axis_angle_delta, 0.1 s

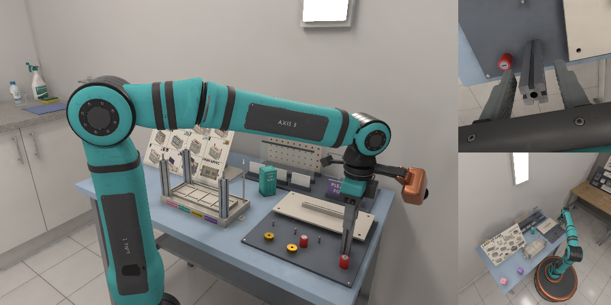R 322 -439 932, 0 0 -100, 98 -19 0, 46. Base. Camera -402 -427 1377, 85 37 -37, 40 -92 -1

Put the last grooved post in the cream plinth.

position: -0.1 0.0 -0.6; rotation: -0.89 -0.46 -0.07 0.1
base: 0.0 0.0 0.0
